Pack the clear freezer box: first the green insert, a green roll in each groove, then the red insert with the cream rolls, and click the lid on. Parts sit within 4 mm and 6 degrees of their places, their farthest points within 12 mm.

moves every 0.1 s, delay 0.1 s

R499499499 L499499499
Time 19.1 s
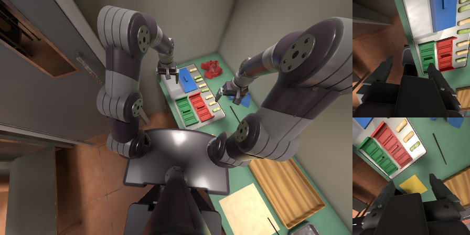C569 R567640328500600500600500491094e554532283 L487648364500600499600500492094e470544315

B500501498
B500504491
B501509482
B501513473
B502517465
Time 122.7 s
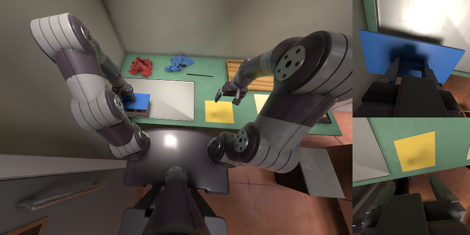C569 R567641328500600500600500491094e554535281 L424664339496600494600503495060e438546311

L500504490
L499504493
L498504496503500500500
L497503498505500500500
L498503498504500498500
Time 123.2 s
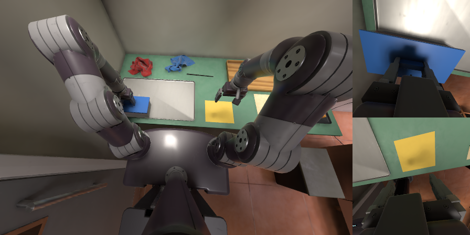C569 R567641328500600500600500491094e554535281 L424667336496600497600503495060e437546311

L499503499502501497500
L500502499
L501501499500500499500
hold
hold
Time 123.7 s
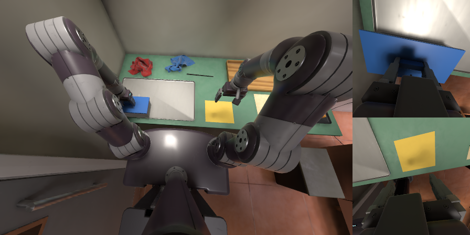C569 R567641328500600500600500491094e554535281 L423669336500600500600500495060e435547311

L500502499
L500505499
L500507499
L500510499
L500510498
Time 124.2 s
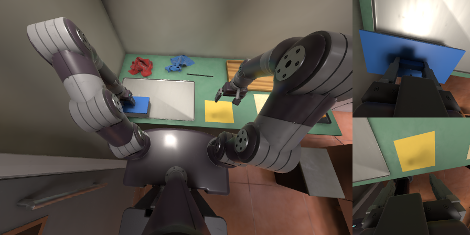C569 R567641329500600500600500491094e554535282 L423669337500600500600500495060e434547312

L500511498
hold
hold
L500506498
L500502498
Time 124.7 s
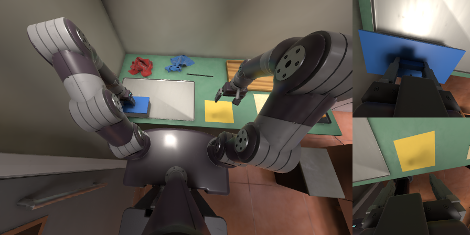C569 R567642329500600500600500491094e554535282 L423669336500600500600500495060e434548312

L500500498
L500498498
hold
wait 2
L500499499
L500500499500500501520
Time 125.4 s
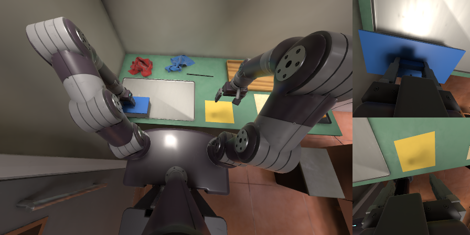C569 R567641328500600500600500491094e554535281 L423669336500600500600500495060e434547311

hold
hold
hold
L500499499
L501490499
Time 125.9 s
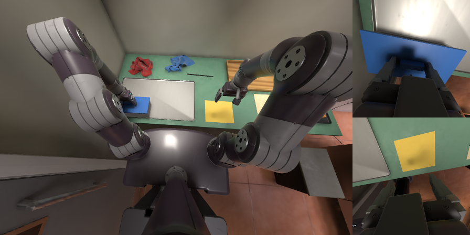C569 R567641328500600500600500491094e554535281 L423669336500600500600500495079e435547311

L501478499
L500464496
L500455493
L499454488
L499459484
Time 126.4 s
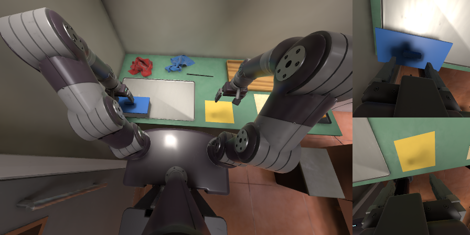C569 R567641328500600500600500491094e554535281 L423652334499600500600501495080e439538301

L499470484
L499481488
L499491493
hold
hold
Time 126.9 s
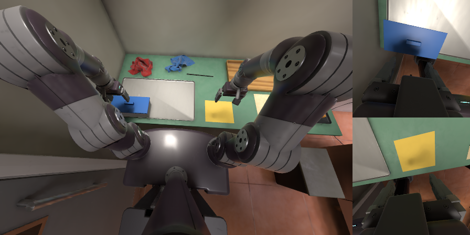C569 R567641329500600500600500491094e554535282 L423641328500600500600500495080e444531287

hold
hold
hold
hold
hold
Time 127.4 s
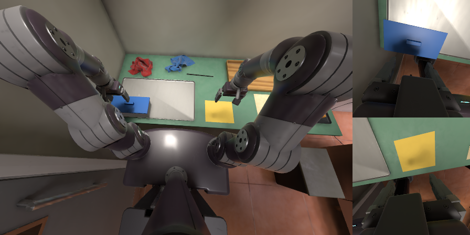C569 R567641328500600500600500491094e554535281 L423641328500600500600500495080e444531287

hold
hold
hold
hold
hold
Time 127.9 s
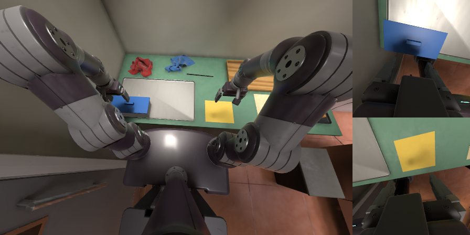C569 R567641328500600500600500491094e554535281 L423641328500600500600500495080e444531287

done
